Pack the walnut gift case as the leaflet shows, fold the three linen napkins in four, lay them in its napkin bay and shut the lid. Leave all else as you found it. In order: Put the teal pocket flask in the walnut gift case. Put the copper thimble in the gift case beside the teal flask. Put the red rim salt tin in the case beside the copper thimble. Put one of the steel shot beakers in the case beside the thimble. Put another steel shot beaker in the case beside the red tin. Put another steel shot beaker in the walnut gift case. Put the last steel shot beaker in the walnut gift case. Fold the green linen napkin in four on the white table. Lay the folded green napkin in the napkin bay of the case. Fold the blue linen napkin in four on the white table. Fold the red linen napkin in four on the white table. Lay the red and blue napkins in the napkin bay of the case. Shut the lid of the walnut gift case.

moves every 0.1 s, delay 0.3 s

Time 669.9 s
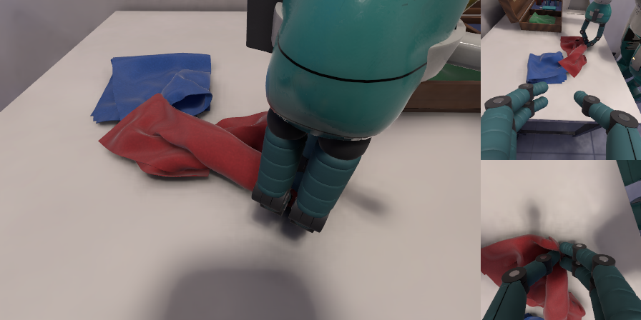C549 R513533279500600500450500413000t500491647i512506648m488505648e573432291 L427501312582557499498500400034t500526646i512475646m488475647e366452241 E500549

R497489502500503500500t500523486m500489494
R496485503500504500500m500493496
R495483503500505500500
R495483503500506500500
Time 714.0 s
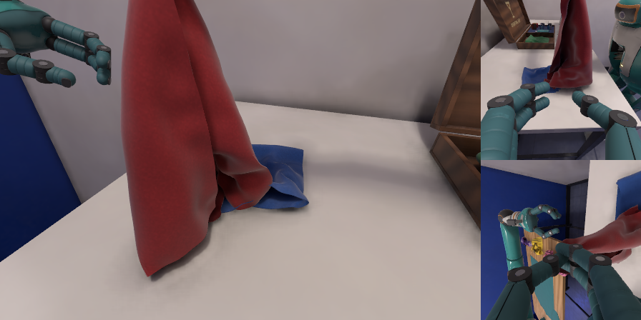C531 R488482308429564529560577478000t500501643i512501646m488503648e583417248 L450511327584541464460503408030t500524645i512477647m488477647e371487279 E520531

R499497500492507501500 L496504499500499502500
R500497500492507501500 L496505499500499502500
R500497500493506501500 L496505499500499502500
R500497500493506501500 L495504498500499502500
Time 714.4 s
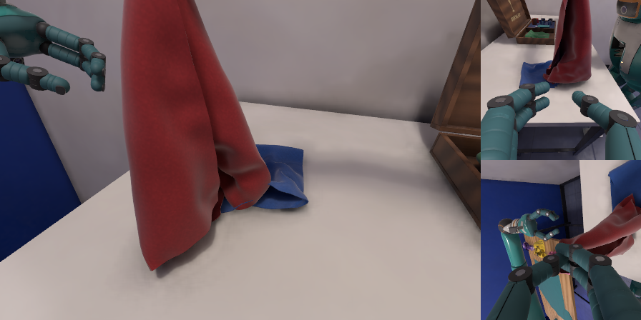C531 R488481308431567528557574463000t500502643i512501646m488503647e580414247 L448513326583543465461501408030t500524645i512477647m488477647e369487278 E520531

R500497500492506501500 L495504499500498502500
R500496500493506500500 L495504499
R500497500494506500500 L496504499500499501500
R500498500495504500500 L497503499
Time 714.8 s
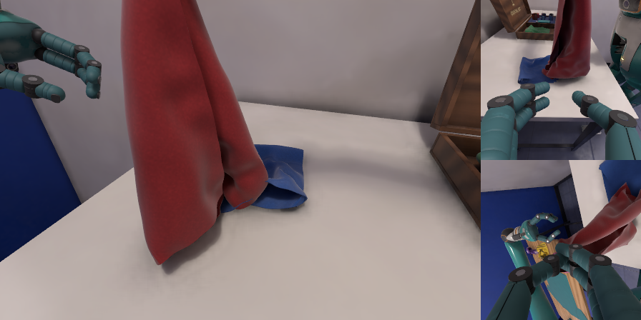C531 R488480308433569527551570450000t500502642i512501646m488502647e579412246 L446515326583545467463500407030t500524645i512477647m488477647e368486276 E520531

R500499500496502500500 L498502500500500501500
hold
L500500500
hold
